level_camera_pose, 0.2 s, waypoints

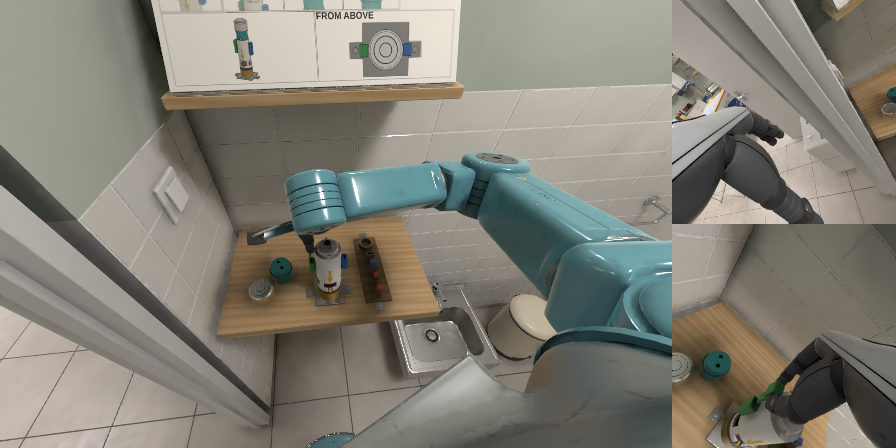R -55 400 341, 0 100 0, -14 0 99, 5, tips 16 33 124, 16 60 125, 6 45 63. L -366 95 -18, 0 100 0, 47 0 -88, 96, tips 15 12 123, 21 -106 124, 4 -106 125. Base. Head -28 45. Camera 604, 0 71 70, 100 0 0
R486600335500600500486500599005t500500500i500500500m500500500 L408524245500600500547500412096t500500500i500500500m500500500 B500500500 E500500

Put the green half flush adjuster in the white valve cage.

R487603335500600500486500599000t502514496i502485495 L408524246
